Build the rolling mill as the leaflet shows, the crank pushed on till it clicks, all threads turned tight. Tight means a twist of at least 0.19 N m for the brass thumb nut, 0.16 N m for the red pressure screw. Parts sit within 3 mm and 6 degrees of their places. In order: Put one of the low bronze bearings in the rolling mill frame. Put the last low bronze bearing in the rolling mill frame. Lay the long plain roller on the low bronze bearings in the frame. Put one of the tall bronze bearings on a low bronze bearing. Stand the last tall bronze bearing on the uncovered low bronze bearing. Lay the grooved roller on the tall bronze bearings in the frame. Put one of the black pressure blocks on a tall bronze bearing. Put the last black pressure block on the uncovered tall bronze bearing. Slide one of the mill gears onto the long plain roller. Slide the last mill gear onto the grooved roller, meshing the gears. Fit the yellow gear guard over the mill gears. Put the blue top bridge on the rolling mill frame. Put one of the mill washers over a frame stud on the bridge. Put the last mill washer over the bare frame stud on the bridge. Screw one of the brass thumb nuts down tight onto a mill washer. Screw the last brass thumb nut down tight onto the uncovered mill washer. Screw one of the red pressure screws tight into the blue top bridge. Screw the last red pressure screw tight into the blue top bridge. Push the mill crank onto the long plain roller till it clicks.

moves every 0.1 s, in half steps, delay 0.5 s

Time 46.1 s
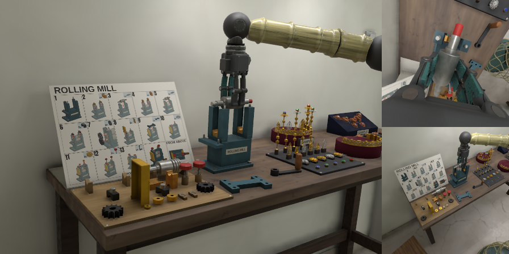C513 R535547565500600499555500417041e655503566

R501522496
R501510496
R501502496
R500498498
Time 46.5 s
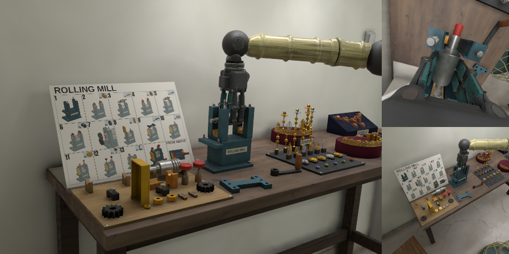C513 R535561565500600499555499417041e656507566

R500496498
hold
R501492496
hold
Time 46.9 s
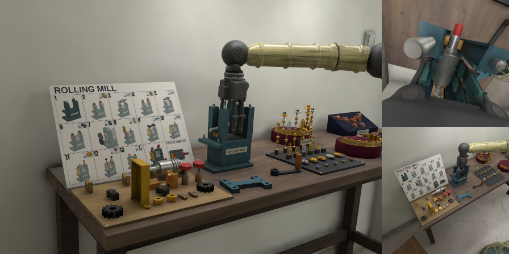C513 R535567565500600499555500417041e656509567

R502498498500500500510
R500498498500500500508
hold
hold
hold
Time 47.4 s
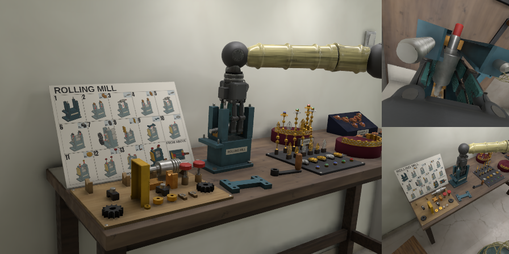C513 R535568565500600499555500416041e656509567

R502500498
hold
hold
hold
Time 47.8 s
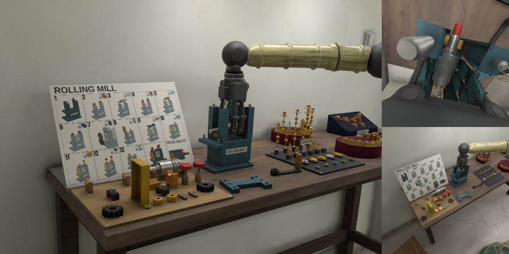C513 R535567564499600499555500416049e656509567

hold
hold
R500500500
hold
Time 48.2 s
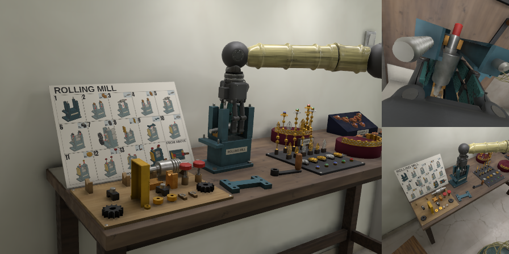C513 R535568564500600499555500416049e656509567

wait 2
R500484498
R500468498
R500444498
R500426498502500500472
R500414498e495482497
R500410498500500500500
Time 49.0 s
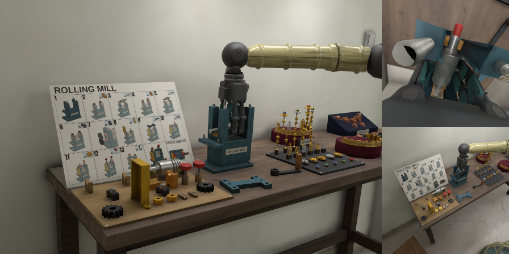C513 R535568565500600499555500416049e656510567

R502410498
R500408498
R497420494500498500500
R492438489500494500500
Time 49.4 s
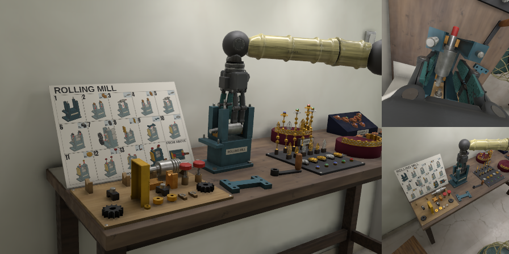C513 R535557565500600500555500416048e656506566

R485464480500484500500
R474486466500474498500
R461510445502462498500
R448526431502452500500
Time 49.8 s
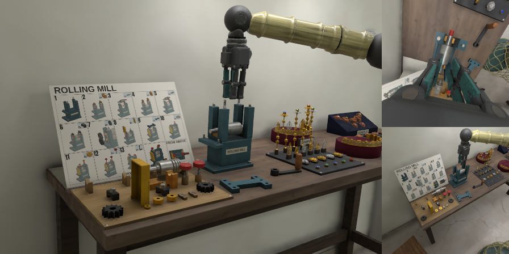C513 R536538565499600500555500416021e655501565

R441534422500444500500e442504493
R439536421500442500500
R438536419500440500500
R440534416500440502500
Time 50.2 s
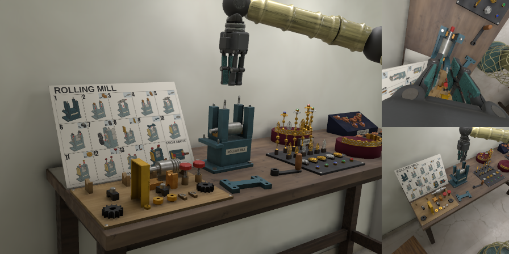C513 R532529561500600499564500423021e650496564

R440534416498440502500
R438536419498440500500
R439538421500440500500e424512478
R439540421500442502500
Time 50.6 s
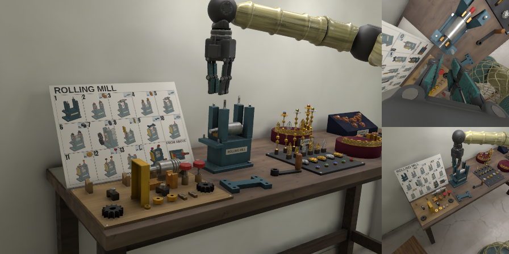C513 R520536545500600500589500454021e638496562

R445548424500446502500
R450560431500450500500
R459576444500458500500
R467584459500468502500
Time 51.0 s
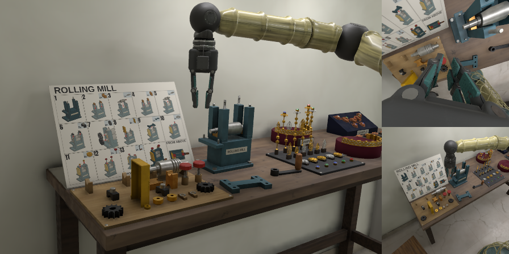C513 R507544527500600500600500498021e623496558

R480578475498480502500
R490566485498490500500e486538500
R497546492
R500532498
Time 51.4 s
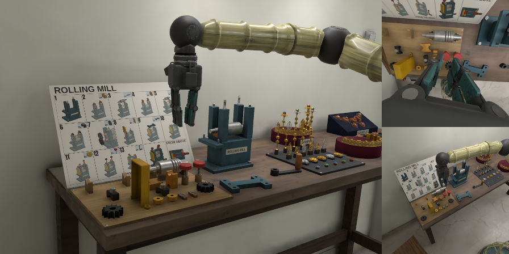C513 R495554511501600500592499539021e607500553

R500518500500500502500
R500510500
hold
hold
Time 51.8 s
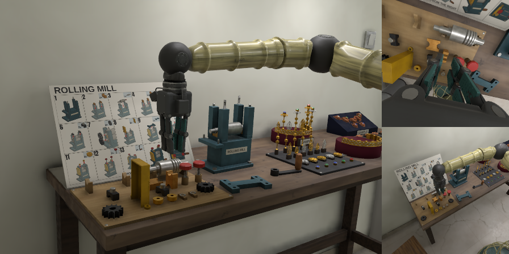C513 R490573504501600500584500555021e600508551

hold
hold
R500500498
hold
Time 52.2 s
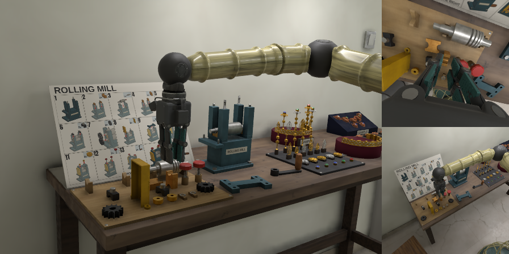C513 R489576504500600500584500555021e600509551

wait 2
R500508500
R500518500
R500528500500498498500
R500534500
R500532498
R502524498
R500514500
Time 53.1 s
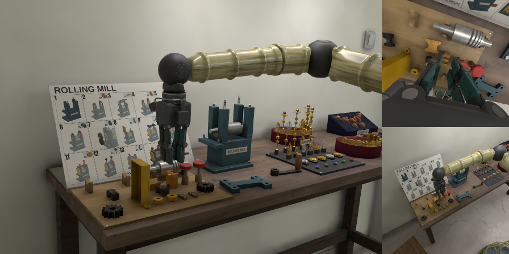C513 R489577504500600500584500555021e600510552

R500508500
hold
hold
hold
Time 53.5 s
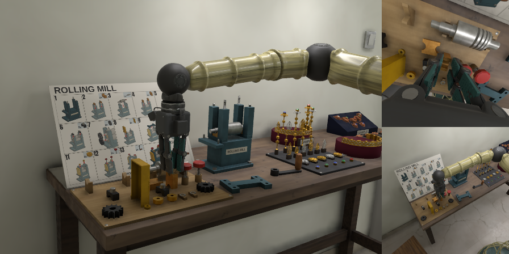C513 R489584504501600499583500555021e599512551

R500498500500500500479
hold
hold
R500500498
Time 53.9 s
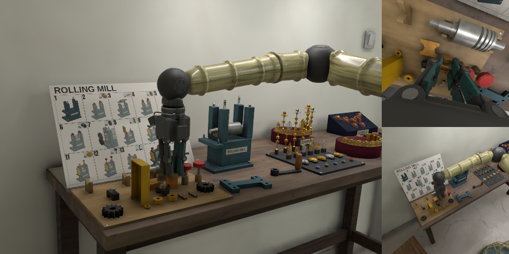C513 R489586504501600499583500555021e599513552

hold
hold
R500486498
R500468498
R500436500
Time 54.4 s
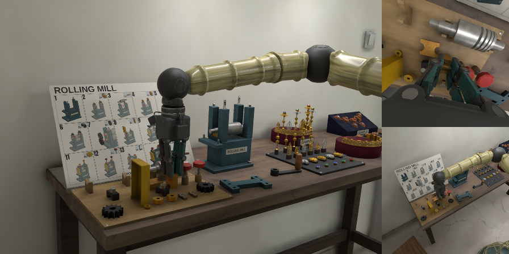C513 R489586504501600499583500555018e599513552

R500410500
R502396502e508460497
R507394507e512462498
R517398520e525462504
R530408534e536466510
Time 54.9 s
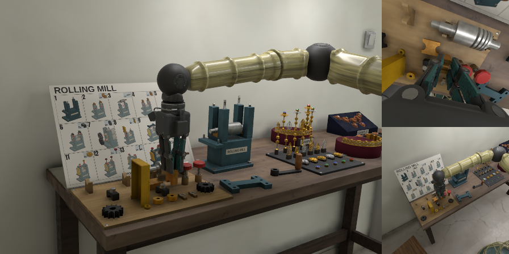C513 R489582504501600499583500555018e599512551

R545422552e550476518
R555436566
R562448573
R565452575
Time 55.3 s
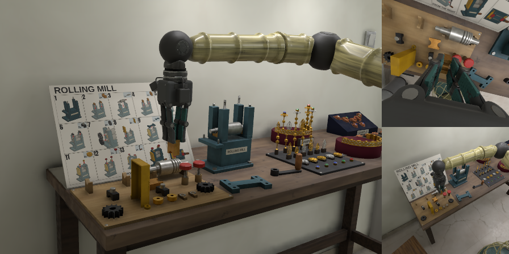C513 R491557507501600500583500555018e603501551

R565454575
R563452575502500500500
R565454575
R565454575e568506518
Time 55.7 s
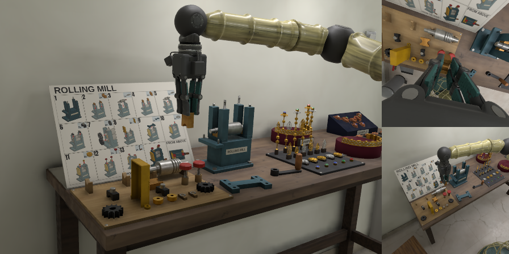C513 R501544518500600499583500555018e613498555

R565454575
R565454577
R565454575500502500500
R565456575
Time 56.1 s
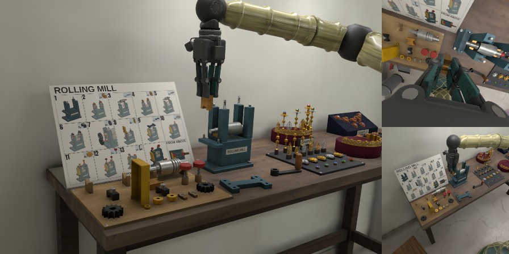C513 R514534534500600500583500555018e629496560

R562470571e557492503
R555486564e553494502
R545510552
R533532539
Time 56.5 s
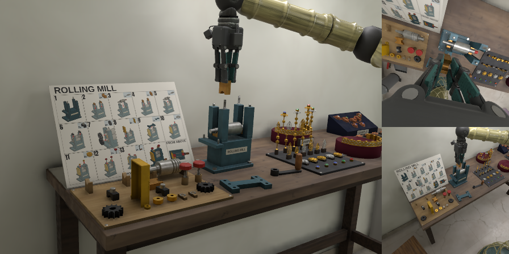C513 R529525551500600500583500555018e643497563

R520550525
R513556516
R507544505
R504530499
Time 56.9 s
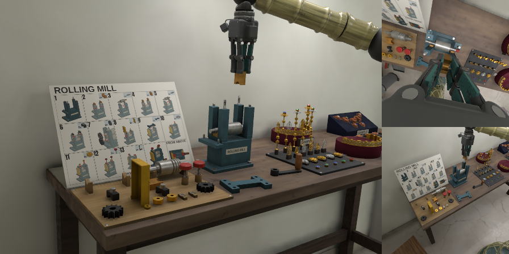C513 R542520566500600500584500555018e656497564

R500518498
R500510498
R500502498
hold
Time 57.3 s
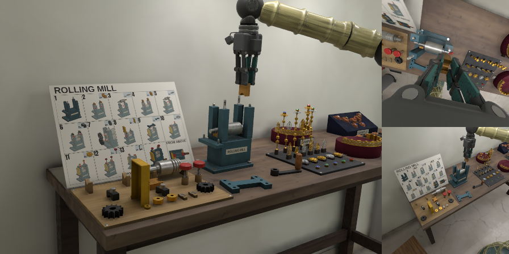C513 R546531572500600500584500555018e662502565

hold
hold
hold
hold
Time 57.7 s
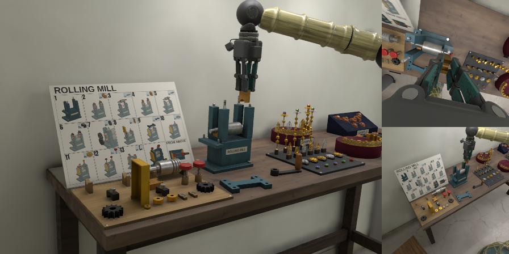C513 R546535572500600500584500555018e664504566

hold
R500510498
R500524498
R502538498
R500542498
R500536498
R500524498
R502512498
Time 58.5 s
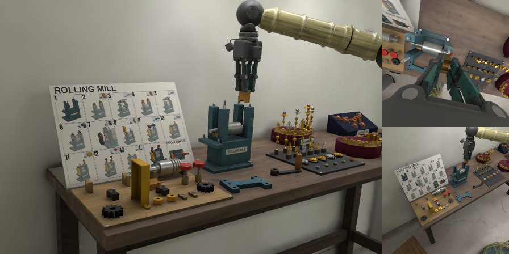C513 R546536572500600500584500555018e664504566

R500506498
R500502498
hold
hold
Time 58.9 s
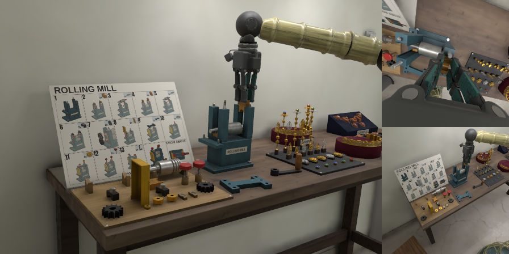C513 R546544572500600500584500554018e665506566

hold
R500498498500500500510
R500498498500500500507
hold
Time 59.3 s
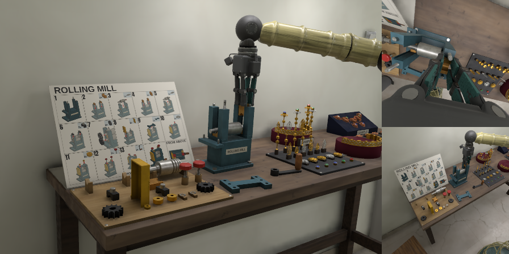C513 R546547572500600500584500555018e665507566

hold
hold
hold
R500484498
R500466498
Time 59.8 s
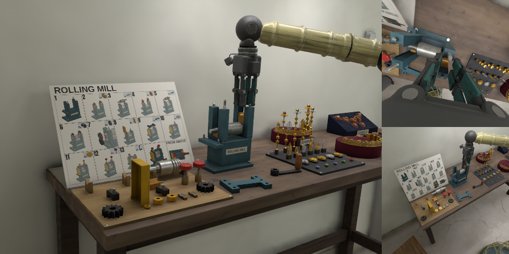C513 R546547572500600500584500555027e666507566

R500438498
R499420496500500500515
R495424493502502500500e483480497
R488444486504506499500
R474472474504516499500
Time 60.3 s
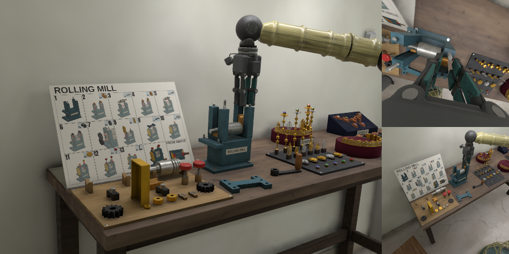C513 R546546572500600500584500555025e665507566

R459492460506524499500
R444510442508534499500
R430522430512542498500
R423528423512544498500
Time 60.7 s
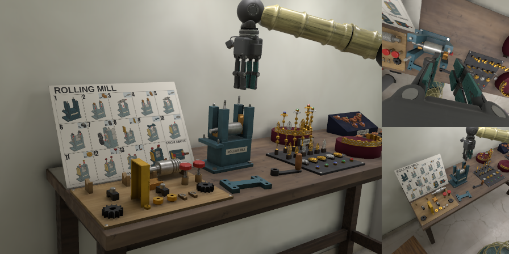C513 R546531571500600500584500554040e663502566

R423528421512546498500
R423526423512546498500e407478476
R423524423512546498500e403482473
R423526423510546498500
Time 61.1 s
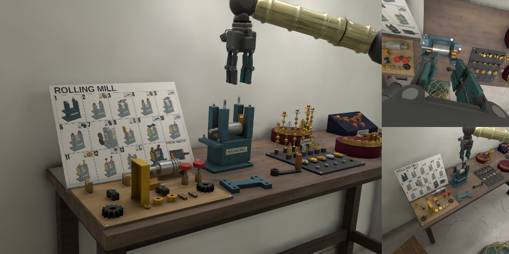C513 R538528563501600504592498538040e655498564

R425526423512546500500
R425526421512546500500
R423526421512546498500
R423526423512546498500
